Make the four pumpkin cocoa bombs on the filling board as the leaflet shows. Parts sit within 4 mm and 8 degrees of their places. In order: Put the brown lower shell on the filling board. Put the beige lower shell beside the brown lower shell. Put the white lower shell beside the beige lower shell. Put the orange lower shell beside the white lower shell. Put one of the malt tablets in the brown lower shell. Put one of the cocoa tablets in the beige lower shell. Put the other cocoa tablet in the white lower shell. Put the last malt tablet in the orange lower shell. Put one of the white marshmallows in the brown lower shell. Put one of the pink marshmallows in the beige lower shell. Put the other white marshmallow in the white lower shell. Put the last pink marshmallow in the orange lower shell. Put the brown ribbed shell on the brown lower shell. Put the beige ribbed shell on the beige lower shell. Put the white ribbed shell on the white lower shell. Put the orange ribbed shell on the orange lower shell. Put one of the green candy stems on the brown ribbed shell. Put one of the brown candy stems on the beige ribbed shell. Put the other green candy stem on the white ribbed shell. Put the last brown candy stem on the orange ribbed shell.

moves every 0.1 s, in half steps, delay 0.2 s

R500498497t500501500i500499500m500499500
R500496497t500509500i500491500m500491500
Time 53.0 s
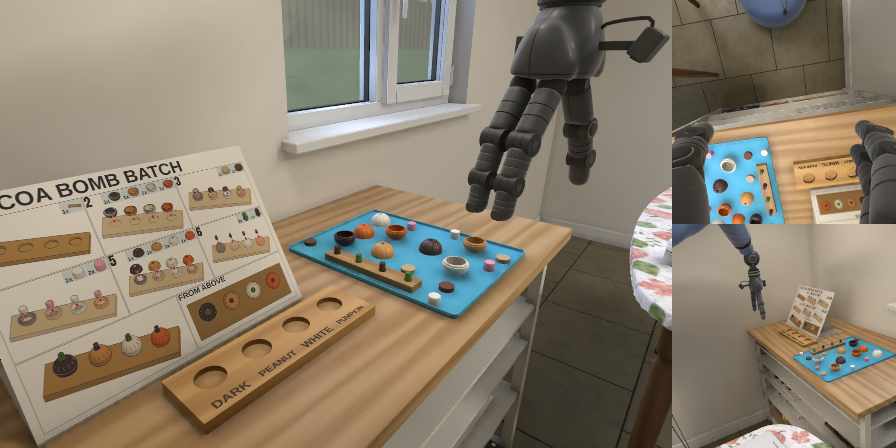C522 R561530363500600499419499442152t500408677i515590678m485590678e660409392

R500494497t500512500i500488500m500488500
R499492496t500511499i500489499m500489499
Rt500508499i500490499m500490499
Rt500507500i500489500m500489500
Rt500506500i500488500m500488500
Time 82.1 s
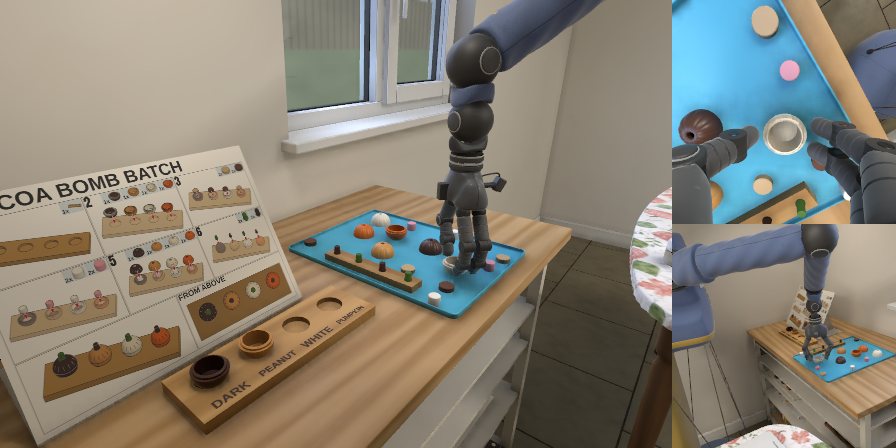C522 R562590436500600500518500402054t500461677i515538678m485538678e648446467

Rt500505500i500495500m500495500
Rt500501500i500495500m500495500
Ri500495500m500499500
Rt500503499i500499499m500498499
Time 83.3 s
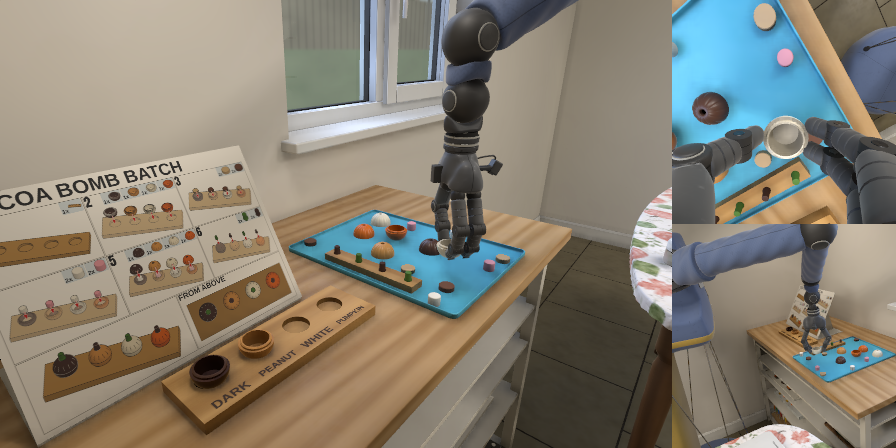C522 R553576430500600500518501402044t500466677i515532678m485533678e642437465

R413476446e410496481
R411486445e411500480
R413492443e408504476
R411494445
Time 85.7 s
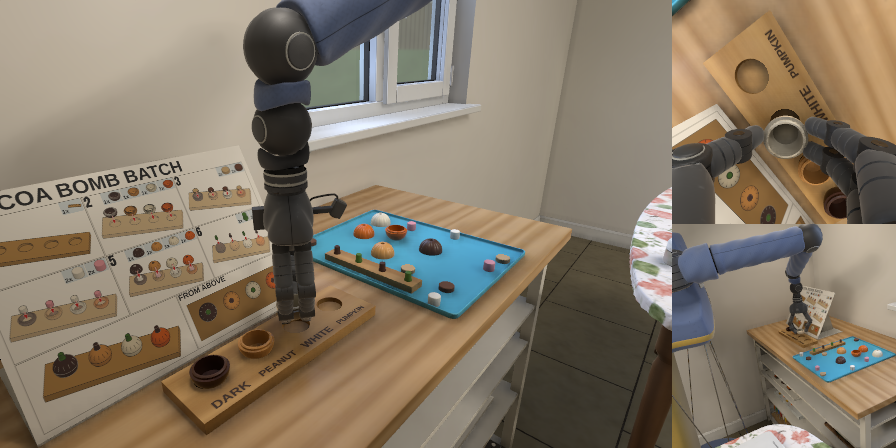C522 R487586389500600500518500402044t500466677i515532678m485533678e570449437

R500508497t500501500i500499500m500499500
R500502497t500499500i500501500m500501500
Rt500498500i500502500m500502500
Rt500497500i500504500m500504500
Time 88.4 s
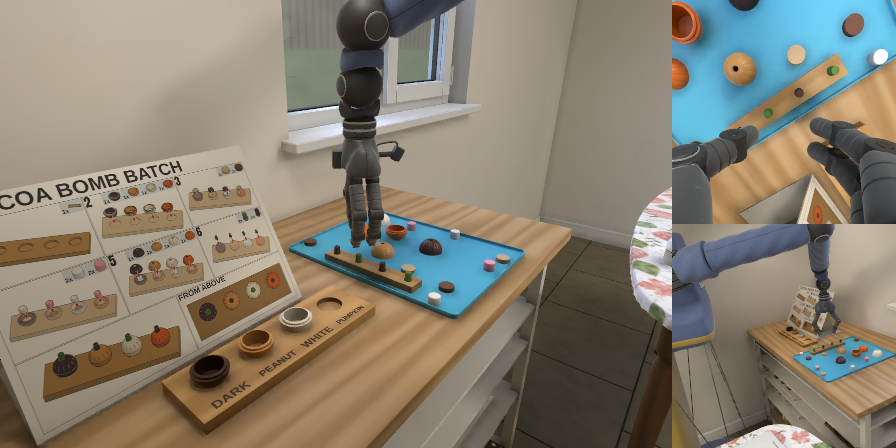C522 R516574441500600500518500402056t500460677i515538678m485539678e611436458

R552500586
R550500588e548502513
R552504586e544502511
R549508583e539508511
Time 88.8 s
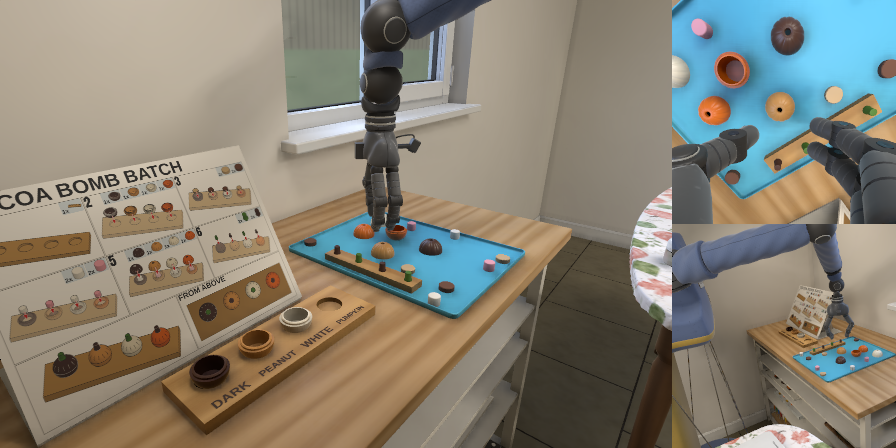C522 R528575461500600500518500402056t500460677i515538678m485539678e624436462

R544518572e530516509
R535526561
R520530535
R507526512
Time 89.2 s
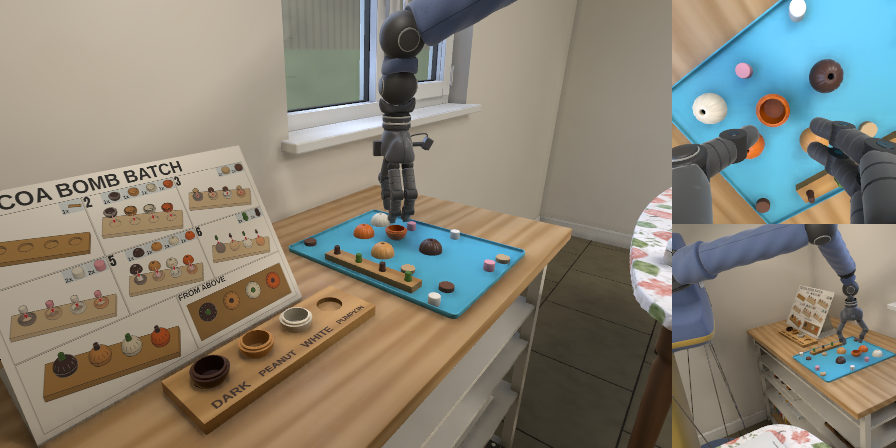C522 R537579477500600500518500402056t500460677i515538678m485539678e631438464

R502516499
hold
R499496496500500500500
hold
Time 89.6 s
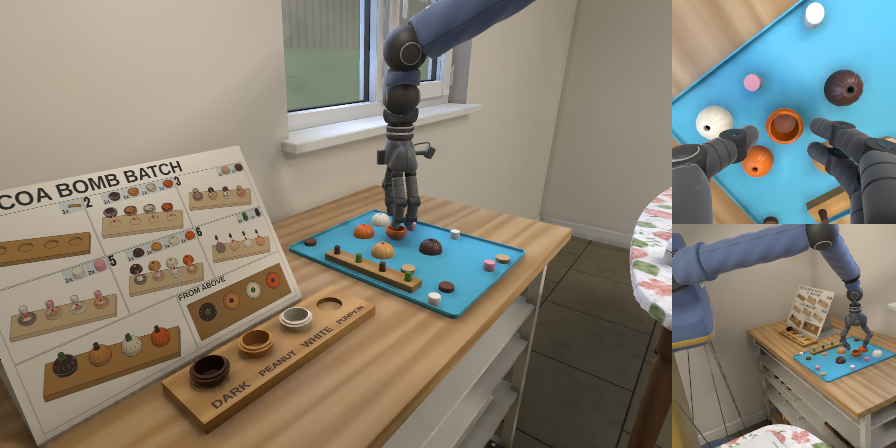C522 R538583479500600500518500402056t500460677i515538678m485539678e632441464

hold
R499508498
R500520500
R502526499
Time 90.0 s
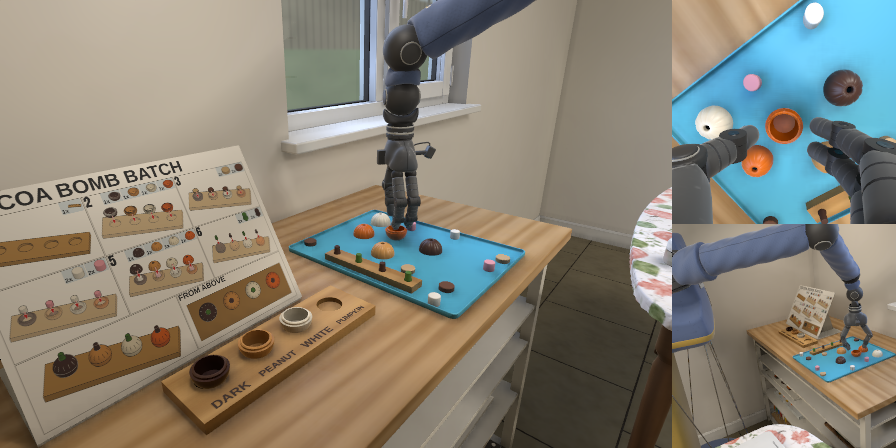C522 R538584479500600500518500402056t500460677i515538678m485539678e631442464

R500526497
R499522496
R500514497t500505500i500496500m500495500
R499506498i500495500
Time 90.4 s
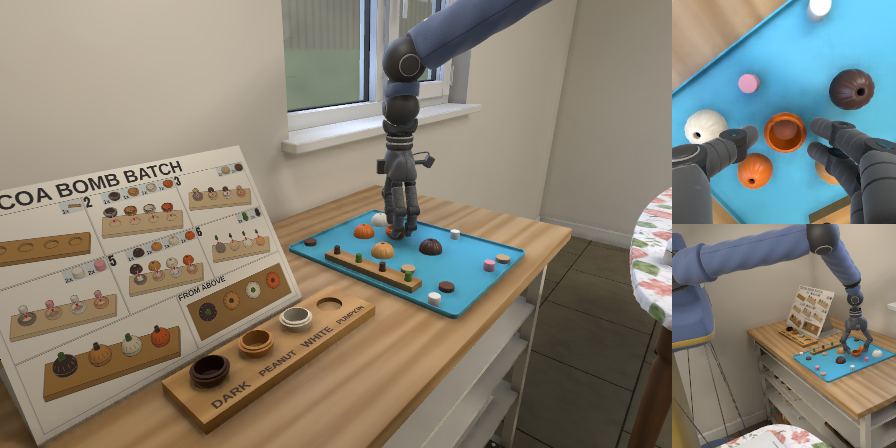C522 R538590479500600500518500402056t500460677i515538678m485539678e630446464

R499502498t500505500i500495500m500495500
Rt500506500i500495500m500494500
Rt500506500i500495500m500494500
Rt500501500i500499500m500494500
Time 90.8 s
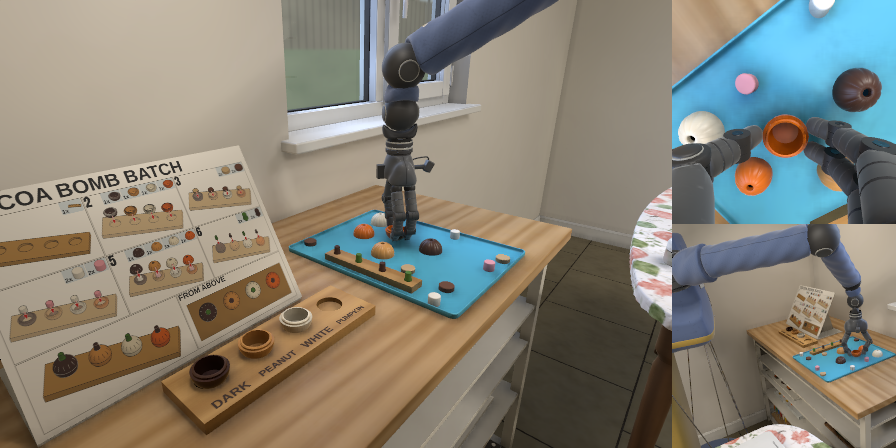C522 R538591480500600500518500402044t500466677i515533678m485533678e630447465

Rt500503499i500498499m500498499
R500494497t500505498i500497499m500497499
R499480496m500498499
R497460490i500496499m500496499e500476497
R488436474500498500500t500505499
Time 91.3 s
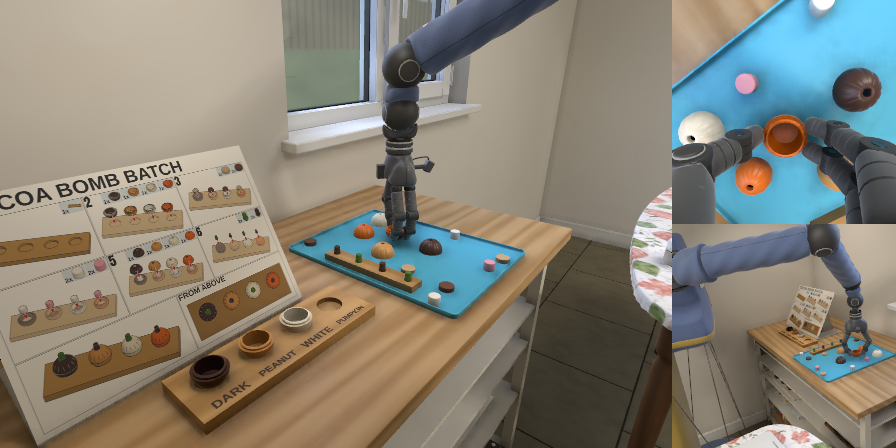C522 R538591480500600500518500402043t500467677i515532678m485532678e630446465

R476424453
R464434431500498500500
R454452414500496500500
R448468406e448484485
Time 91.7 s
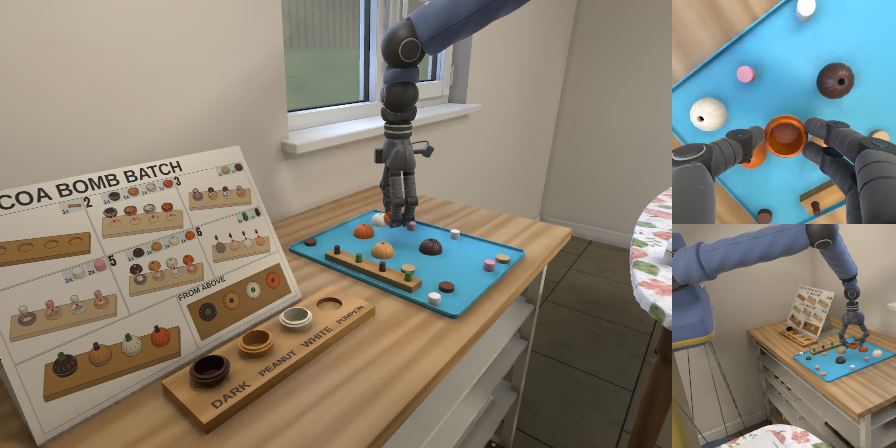C522 R534576471499600500520500402042t500467677i515532678m485532678e629437463

R448478404499498498500
R447486402499496498500
R448494401
R448496401500496500500e433506479
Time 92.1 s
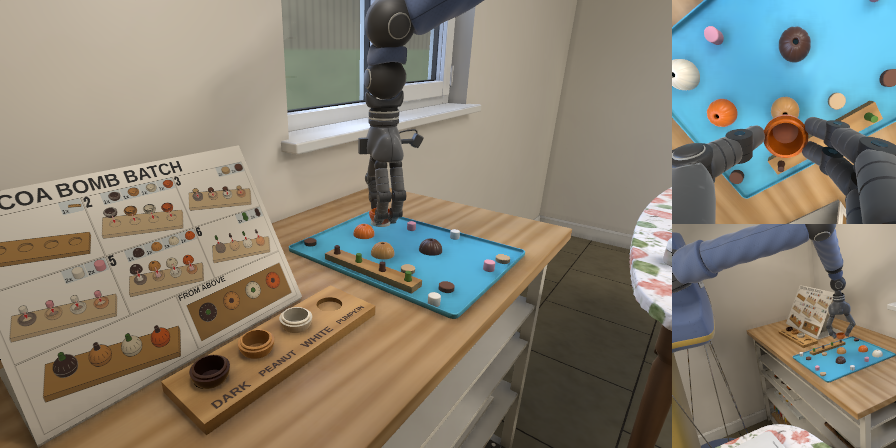C522 R524572453500600500522500402042t500467677i515532678m485532678e618434460

R447498399e434504478
R446498401500496500500e433508476
R448500401e431512473
R447502402498498501500e432514472
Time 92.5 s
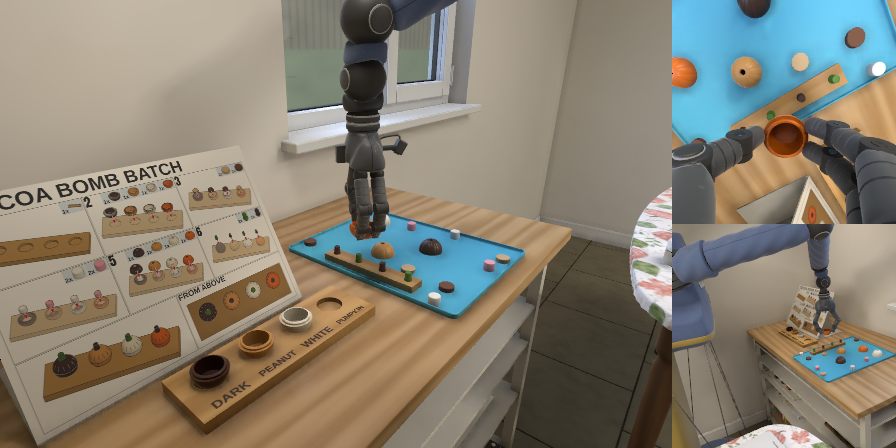C522 R511572430500600500525500403042t500467677i515532678m485532678e604435455

R448506404498498501500
R453510410500496500500
R460516422
R474520450
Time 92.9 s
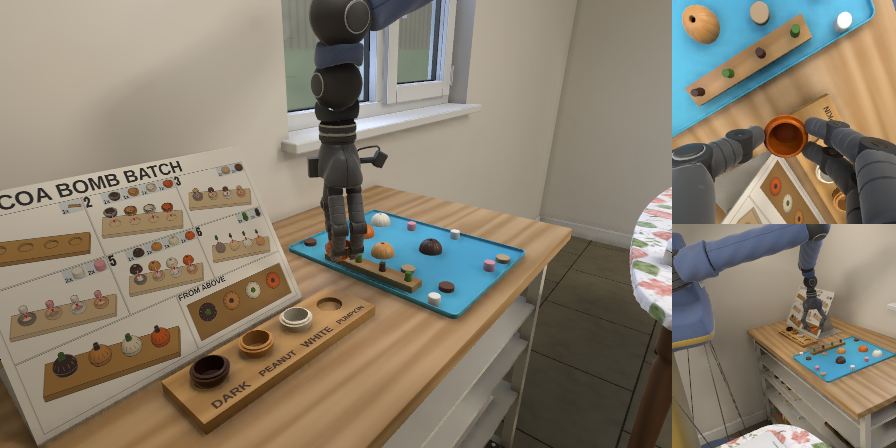C522 R501573412500600500526500404042t500467677i515532678m485532678e589437448

R489524476
R498516491498500501500
hold
hold
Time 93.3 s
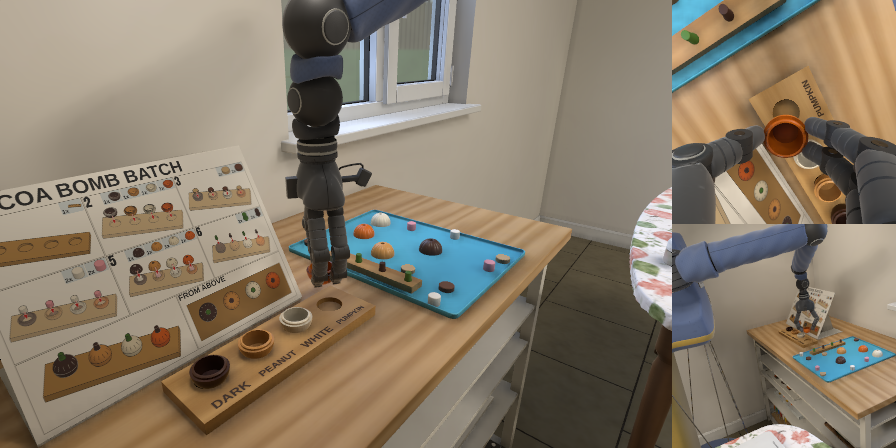C522 R497578403500600500527500404042t500467677i515532678m485532678e583442445

hold
R507514499
R514530502e504516505
R515540503
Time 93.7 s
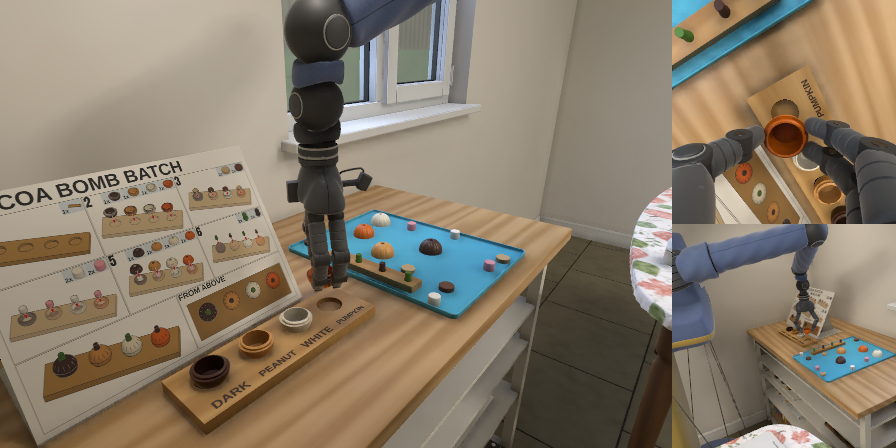C522 R497578403500600500527500404042t500467677i515532678m485532678e583443446

R508540501
R503534498
R500522497t500504499i500497499m500497499
R499508498t500501500i500499500m500499500
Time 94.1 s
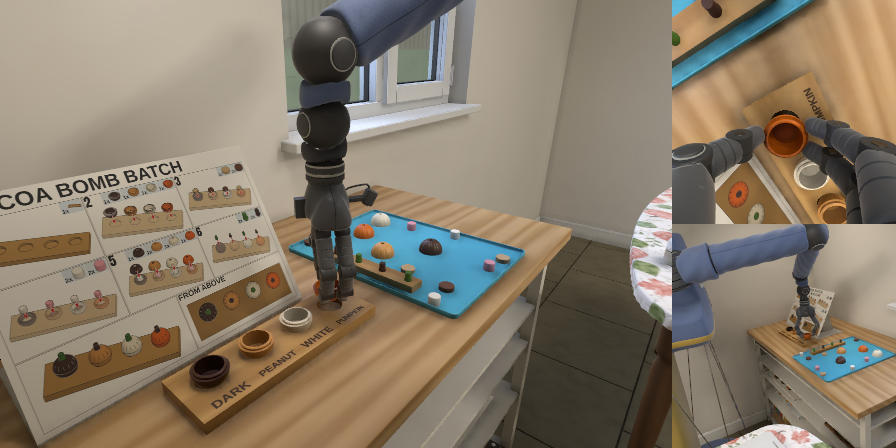C522 R499588404500600499527499404042t500467677i515532678m485532678e583448446

R500502497t500499500i500501500m500501500
Rt500498500i500502500m500502500
Rt500497500i500504500m500504500
Rt500496500i500505500m500505500
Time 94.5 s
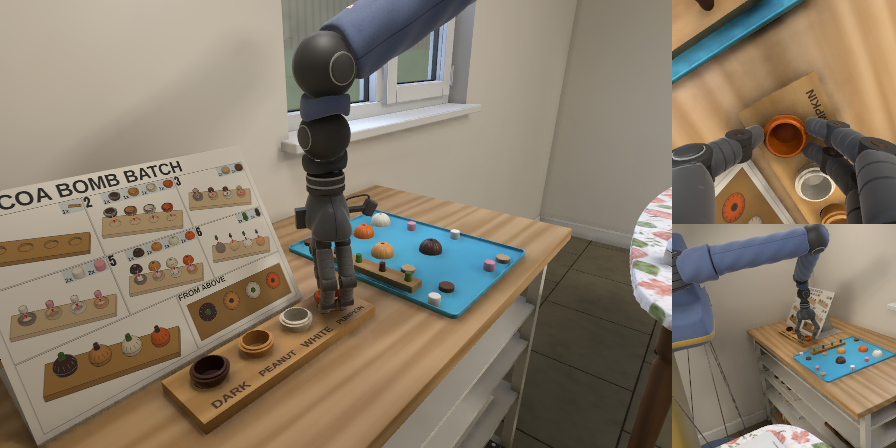C522 R499589404500600500527500404044t500466677i515533678m485533678e583449446

Rt500495500m500505500
hold
hold
Ri500501500
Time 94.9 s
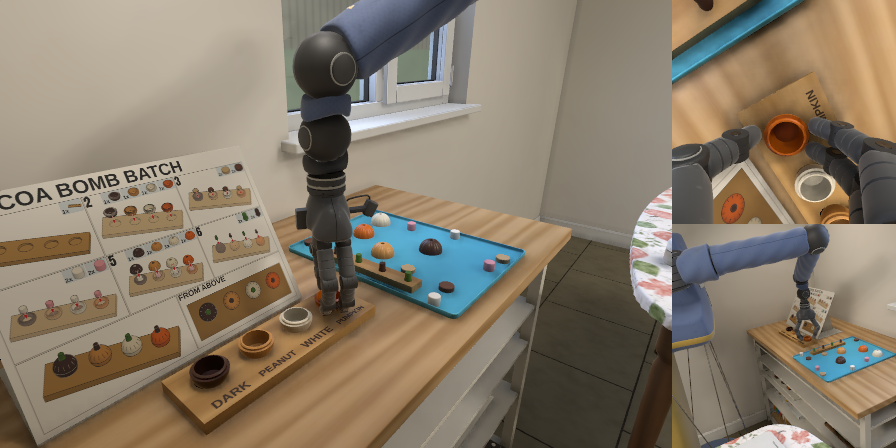C522 R499589404500600500527500404054t500461677i515537678m485538678e583449446

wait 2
R499484498
R499470498
R500460497
R500460497
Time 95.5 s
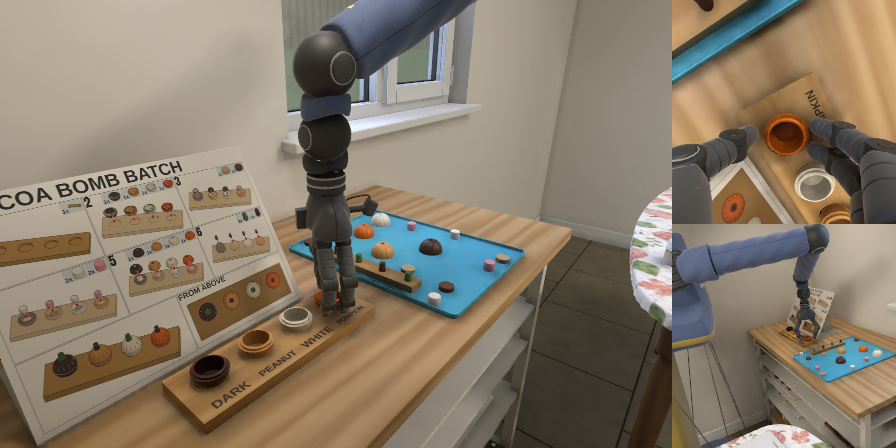C522 R499587404500600500527500404056t500460677i515538678m485539678e584447446

R499472496
hold
R499498498
hold
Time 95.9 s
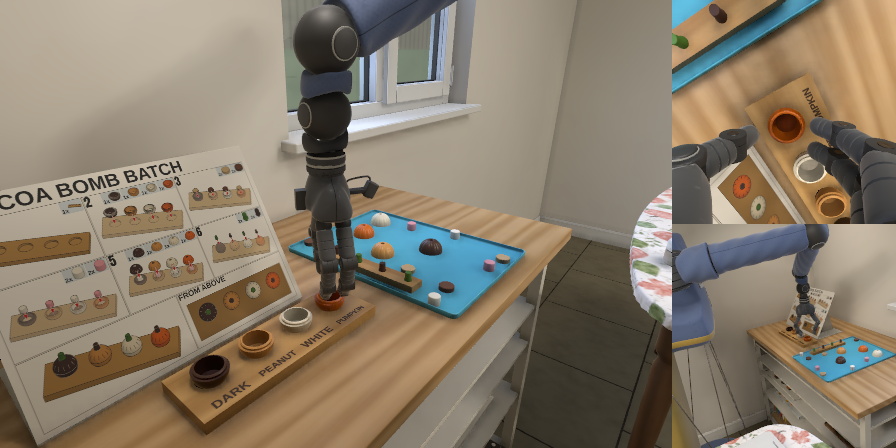C522 R500581403500600500527500404056t500460677i515538678m485539678e585444447

hold
hold
Rt500497501i500503501m500502501
Rt500486504i500515504m500515504
Rt500466504i500528503m500533503
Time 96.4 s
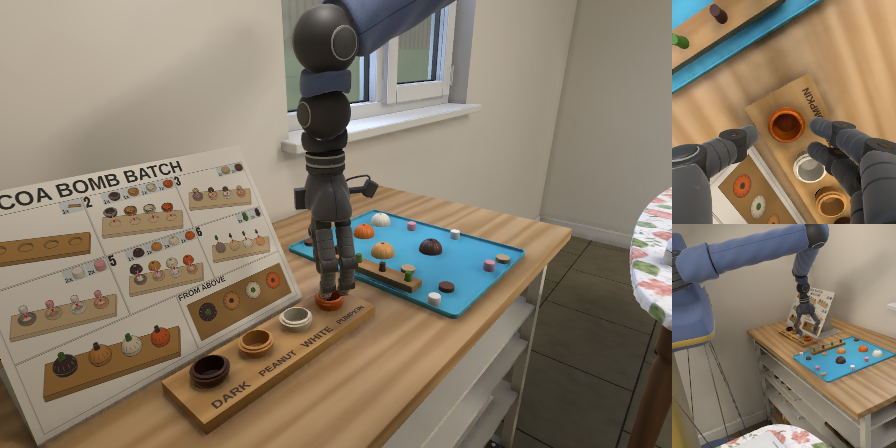C522 R499581404500600500527500404057t500460677i515539678m485539679e585444447

Rt500456500i500542500m500539500
Rt500465497i500538496m500537496
Rt500481496m500523496
Rt500491497i500511497
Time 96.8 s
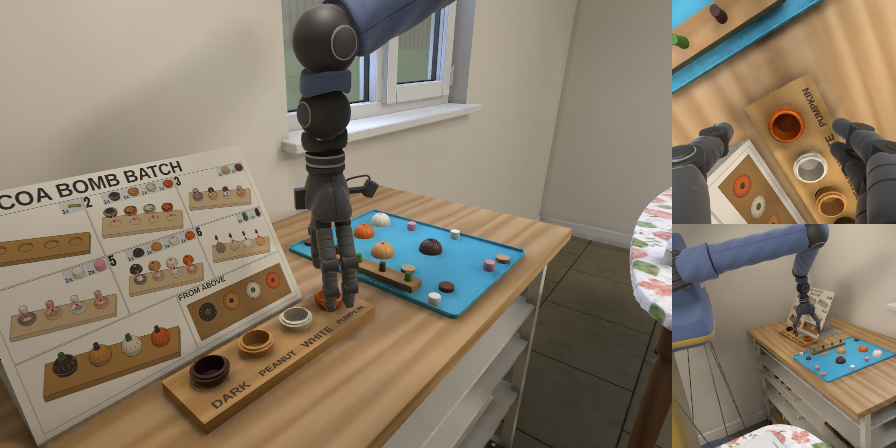C522 R499581404500600500527500404147t500414679i515584680m485583680e585444447

Rt500494498
hold
R500494497t500499499i500501500
R503486500t500501500
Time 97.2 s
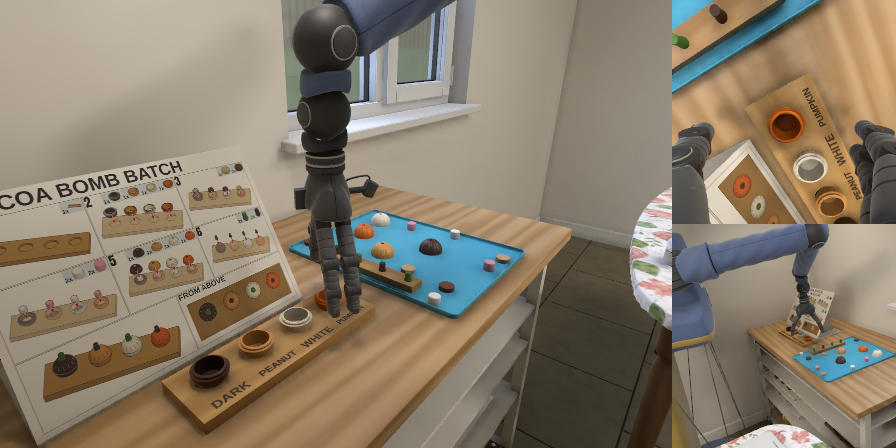C522 R499581404500600500527500404152t500407677i515590678m485590678e585444447

R508480504t500509500i500491500m500492499
R512482509502498499500t500512500i500487500m500489499
R514488512502496499500t500512500i500488500m500489500
R516492511500494500500t500509500i500489500m500489500e516488508
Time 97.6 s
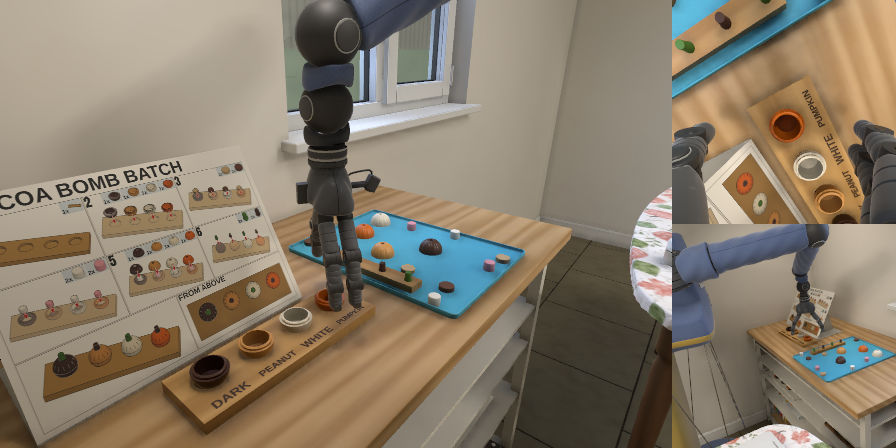C522 R501578405500600500528500404145t500415677i515582678m485582678e587441447

R517492512500492500500t500507500i500488500m500488500
R517492512500492500500t500506500i500488500m500489500
R517494512500492500500t500506500i500488500m500489500
R517496512500492500500t500507500i500488500m500488500
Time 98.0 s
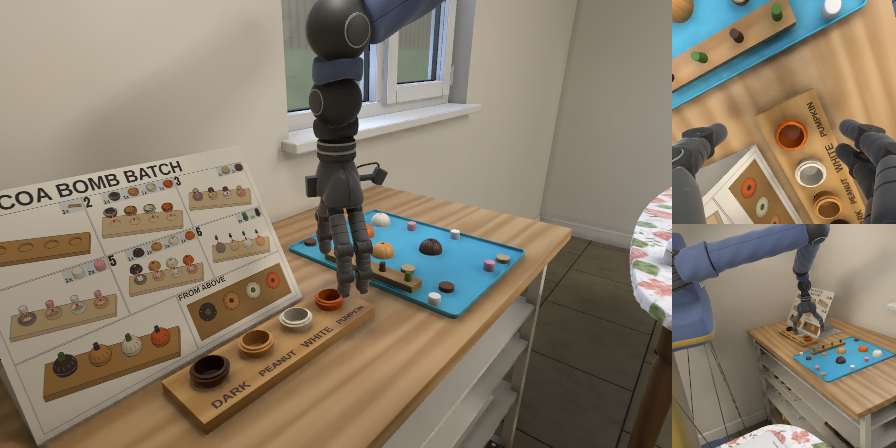C522 R505577408500600500533500406120t500426677i515568678m485569678e590439449

R517496512500492500500t500507500i500488500m500488500
R517496512500492500500t500508500i500488500m500488500
R517494512502492499500t500509500i500488499m500488500
R517496512502490499500t500509499i500488493m500488495
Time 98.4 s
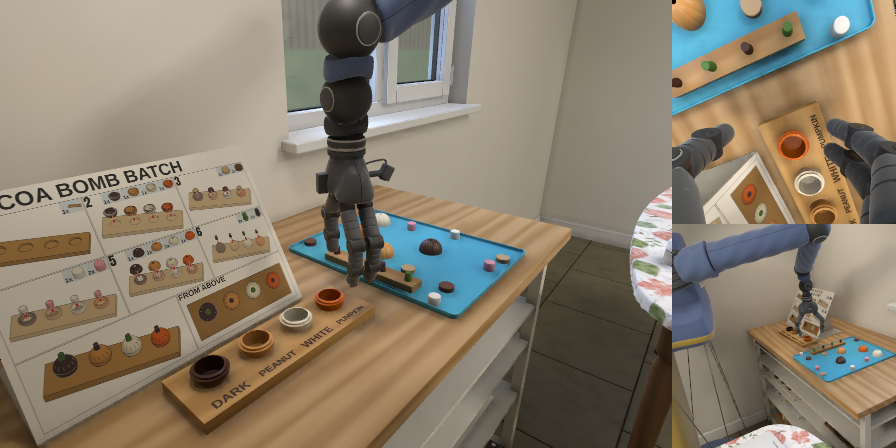C522 R508577411499600500538500408098t500434677i515554678m485555678e595438451

R517496512500490500500t500510500i500488488m500488490
R518498514500490500500t500510500i500487484m500487483
R518496514500490500500t500510499i500489488m500489486
R517496512500492500500t500511493i500490494m500490492
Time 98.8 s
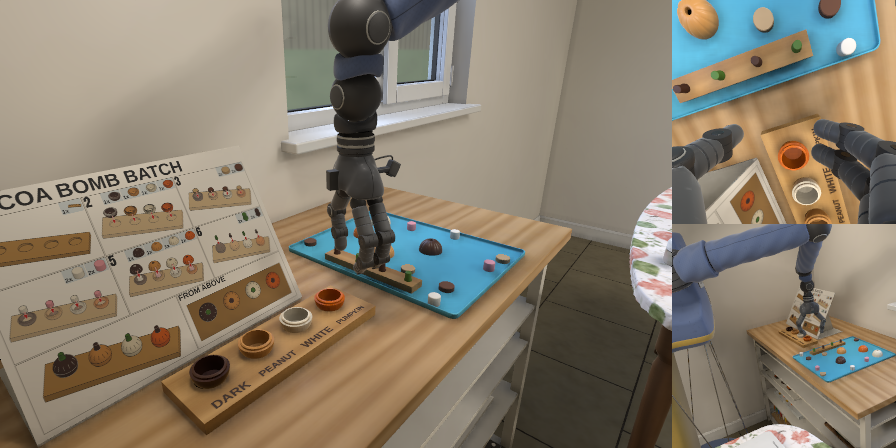C522 R513576415500600500546500411066t500447677i515535664m485536665e598436453

R516496511500492500500t500512487i500491498m500490497
R516498511500490500500t500512484i500494500m500494500
R515498513500490500500t500512488i500495500m500495500e512492503
R517498515502490499500t500509494m500497500e514492505
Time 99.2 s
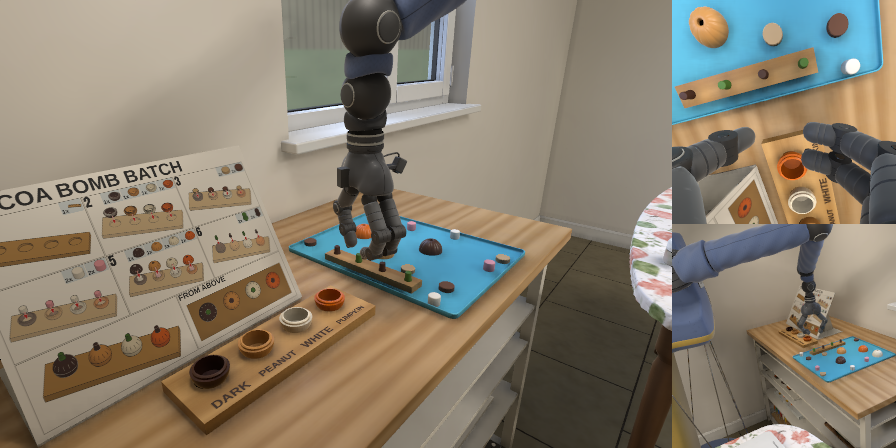C522 R516576418499600500551500414043t500461665i515526660m485527660e603435454

R518496514502490499500t500507498e514494505
R517496512500490500500t500505500
R517498512500490500500t500505500
R517500512499490498500t500504500
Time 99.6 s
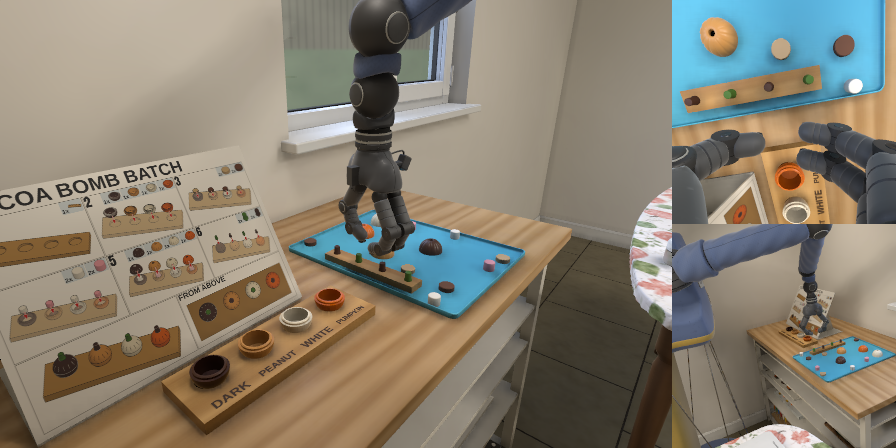C522 R520576421499600500558501418030t500471658i515523660m485524660e606433455

R518500514499490498500
R518498514500490500500
R517498512500490500500
R516498511500492500500
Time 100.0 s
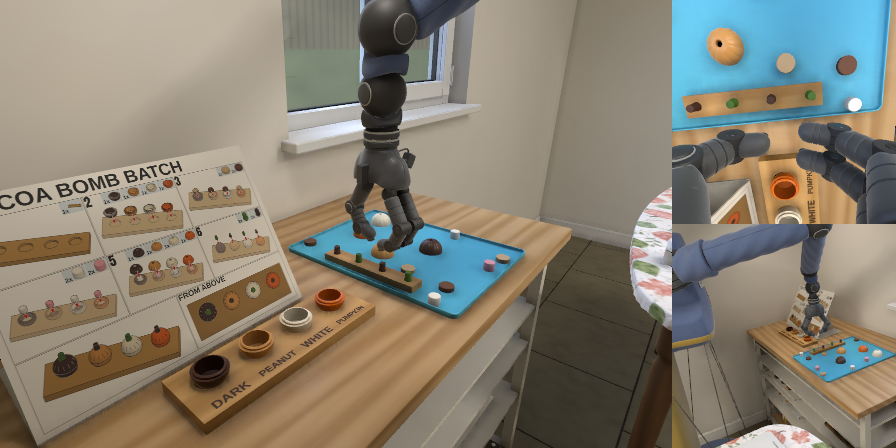C522 R524576425500600500564500423026t500475659i515523660m485524660e610432457

R517498512502492499500
R518500514502490499500
R517500512500490500500
R517500512500490500500
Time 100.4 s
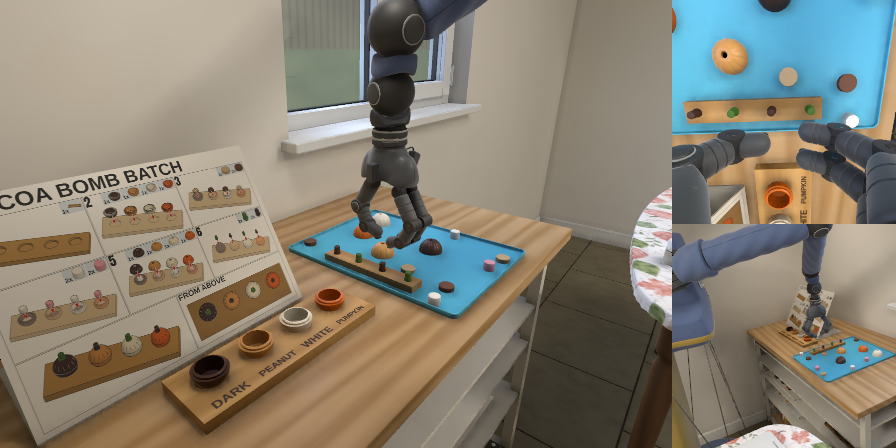C522 R527577428500600500569500428026t500475659i515523660m485524660e613432458

R518500514500490500500
R515502513500492500500
R515502513500492500500
R516504511500492500500e512498503
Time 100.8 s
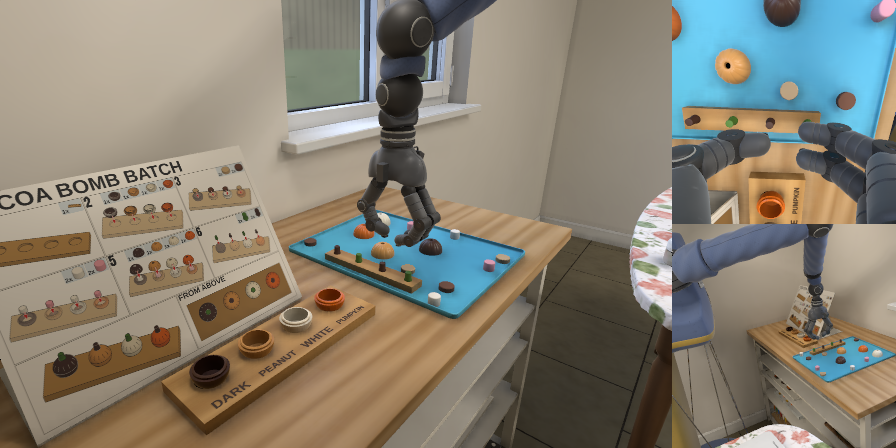C522 R531577431500600500574500433026t500475659i515523660m485524660e618432459

R516504511502490499500
R516504511502490499500
R516506511500492500500
R516510511500492500500
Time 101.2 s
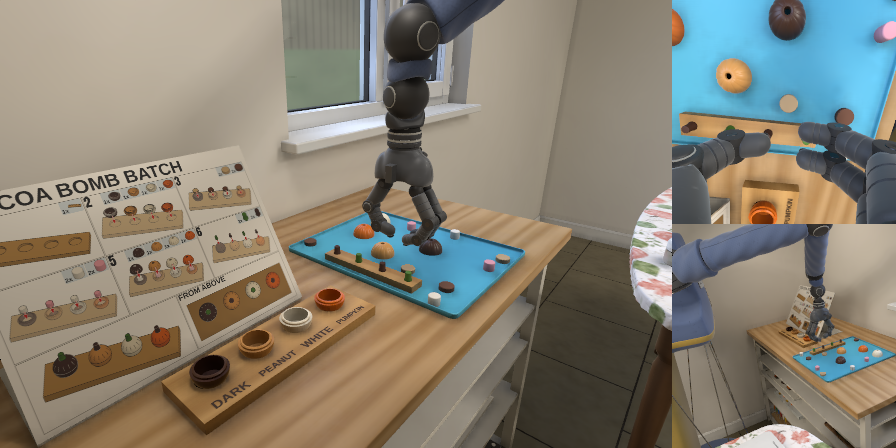C522 R534579434500600500578500438026t500475659i515523660m485524660e620431459

R516512511500492500500
R512514509500494500500e519524511
R509516505501494502500e520534512
R507518502e517540512
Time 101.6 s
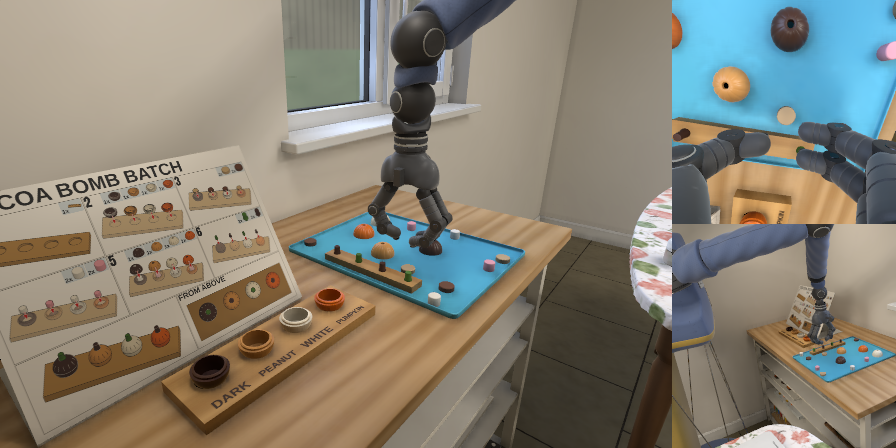C522 R538582437500600500582500442026t500475659i515523660m485524660e623433461

R504518502e506538508
R500518500
R499514498
hold
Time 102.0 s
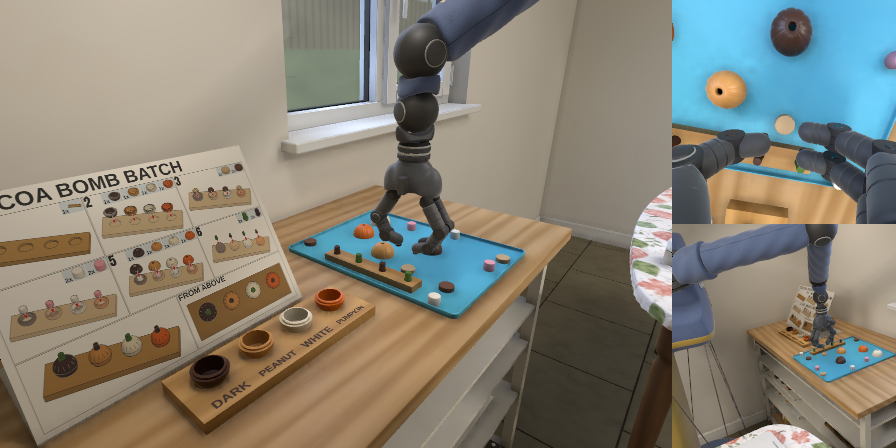C522 R539586438500600500583500444026t500475659i515523660m485524660e625439463

hold
hold
R500498497
R500500497
R500510497
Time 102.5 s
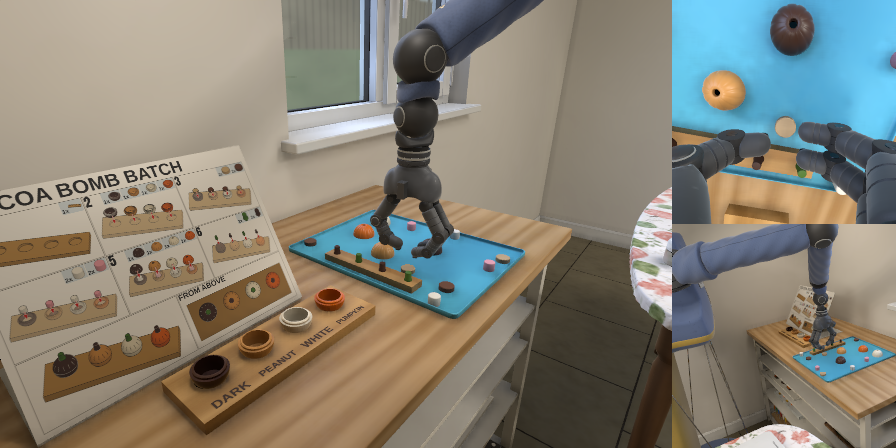C522 R539587438499600500583501444026t500475659i515523660m485524660e625440463

R500522497
R500532497
R500534497
R500526497
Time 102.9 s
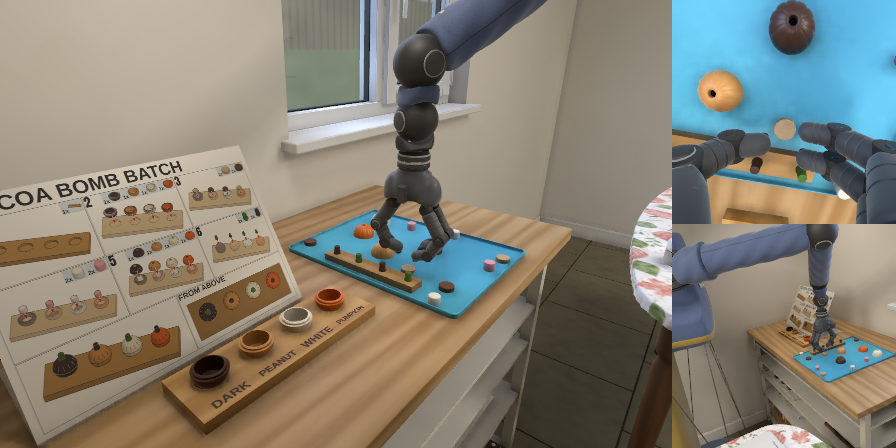C522 R539591438500600500583500444026t500475659i515523660m485524660e624443463

R500514497e506530505
R500506497e505526504
Re504514502
hold
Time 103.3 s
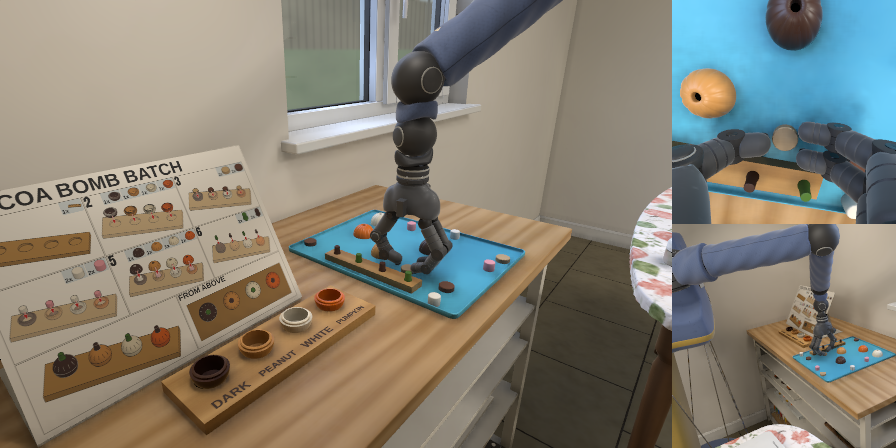C522 R539596438500600500583500444026t500475659i515523660m485524660e625449464

Rt500503500i500495500m500496500
Rt500504500m500495500
Rt500504500i500495500m500495500
Rt500504500i500495500m500495500
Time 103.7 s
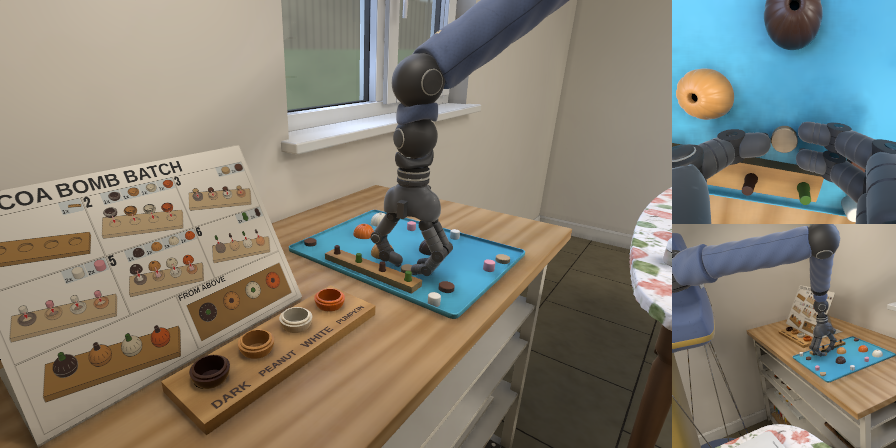C522 R539596438499600500583501444023t500476659i515521660m485522660e625449464

Rt500503500i500495500m500495500
Rt500499500i500499500m500499500
Rt500500499i500499499m500499499
hold
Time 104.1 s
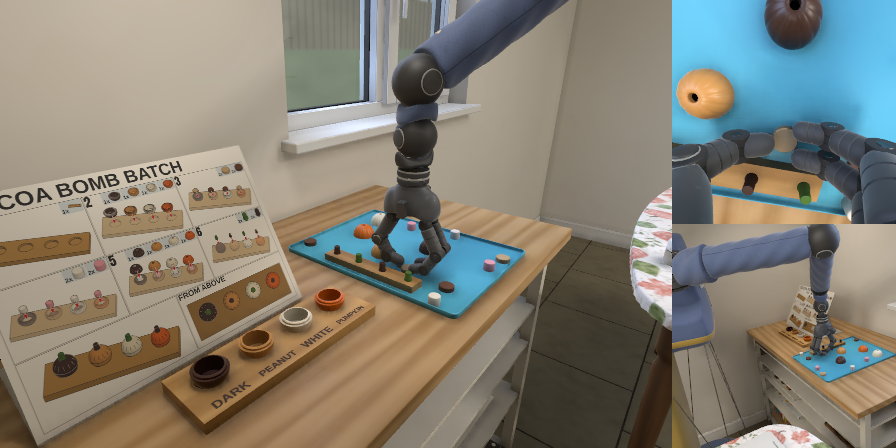C522 R539596438499600500583501444016t500479659i515517661m485518661e625449464

Rt500502499i500498499m500498499
hold
hold
R499480496
R497462492500502500500
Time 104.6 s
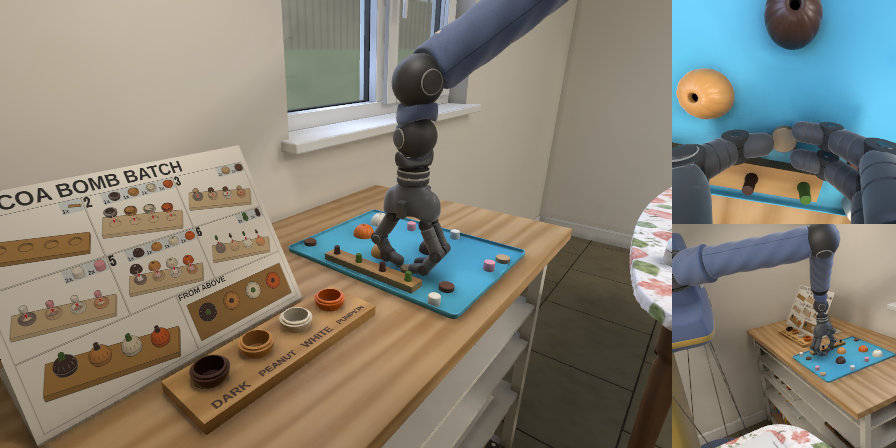C522 R539596438499600500583501444016t500478659i515517660m485518660e625449464

R486440478500508500500
R475430461499516498500
R459434443500522497500
R448448429502524499500e442480481
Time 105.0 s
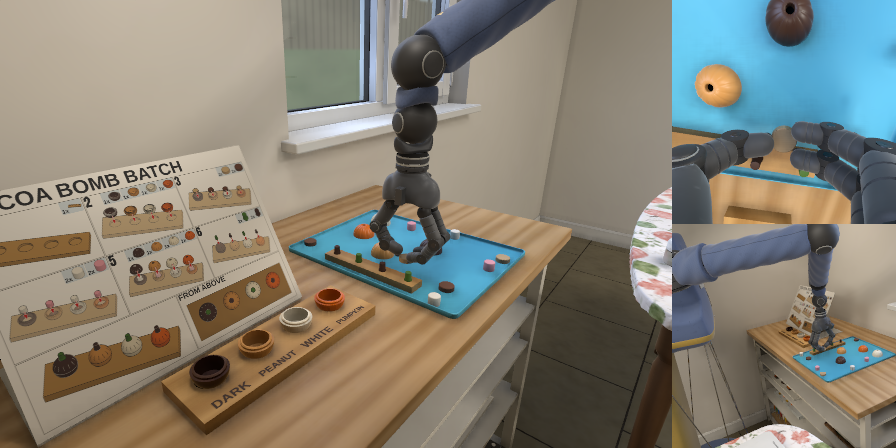C522 R536585434499600500579500439016t500478659i515517660m485518660e624443463

R442464419500526500500e433492479
R442476416500526500500e429504477
R440486413500526500500e425512475
R440492413500528500500e422518472
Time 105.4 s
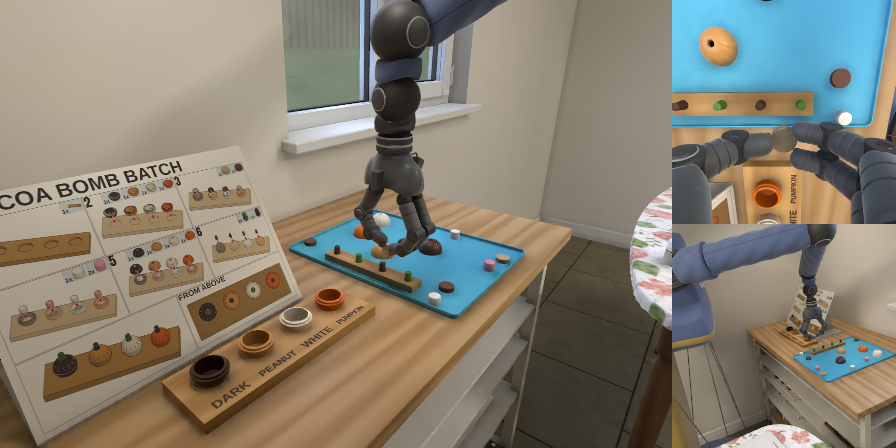C522 R524577418500600500566501425016t500478659i515517660m485518660e610440458

R440496413500528500500e423520469
R438498411500528500500e424524468
R438498411500528500500e423522463
R437498412498528501500e422524459
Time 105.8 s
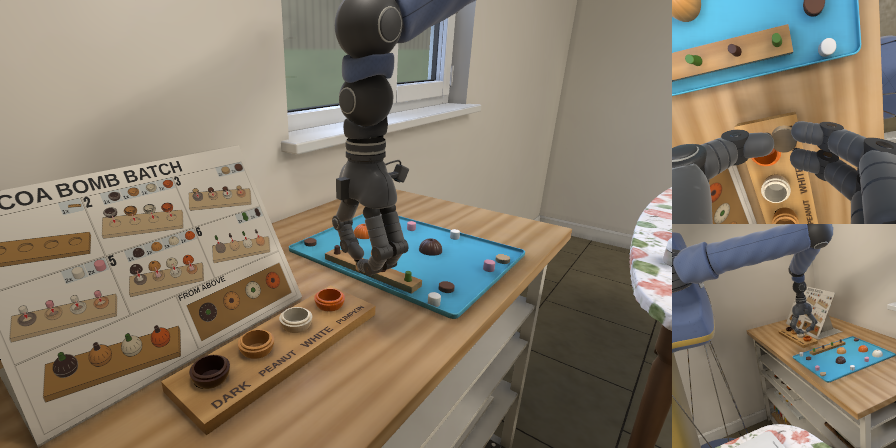C522 R510576397500600500546500411016t500478659i515517660m485518660e593443451

R437500415498528501500e427524458
R435498419501528502500
R433498420501528502500
R429498421500526500500
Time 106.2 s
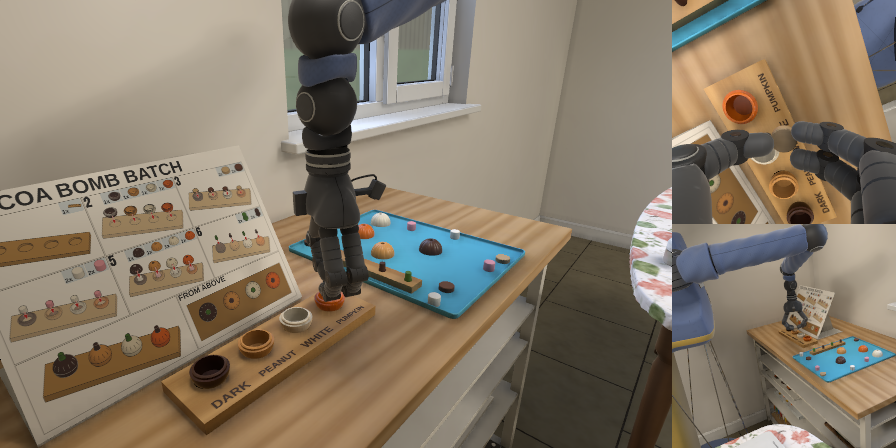C522 R496576380500600500526500404016t500478659i515517660m485517660e576448441

R422498426500526500500e423516436
R417498433501526502500e422482426
R411498447500526503500e426484424
R406500464501524502500e438504434
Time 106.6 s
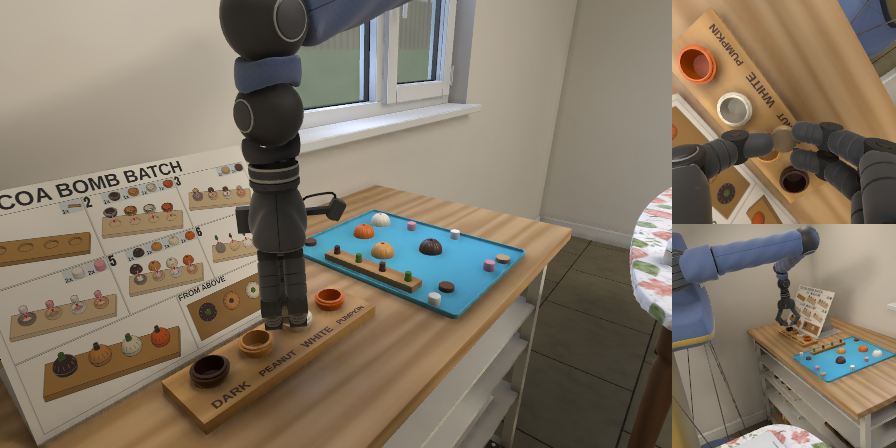C522 R479577365501600500507500400016t500478659i515517660m485517660e559449427

R413510476501520502500
R428522482500514503500
R455524492500508503500
R485526497
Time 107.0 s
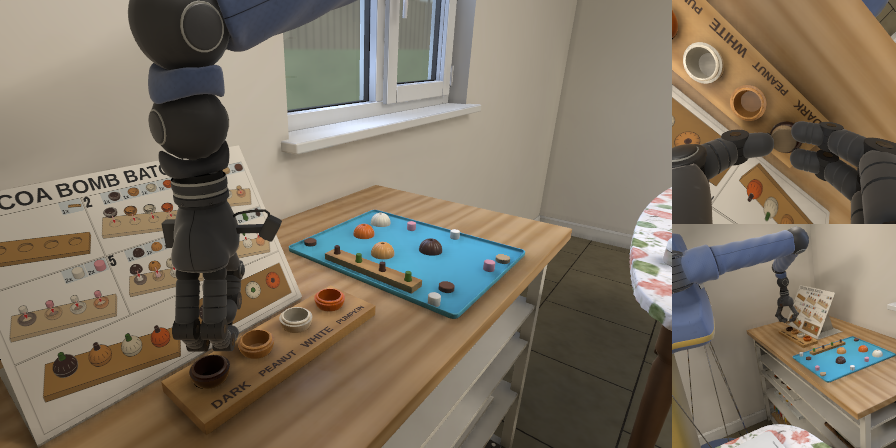C522 R461580360501600500493500400016t500478659i515517660m485517660e547452414

R502516499
hold
hold
hold
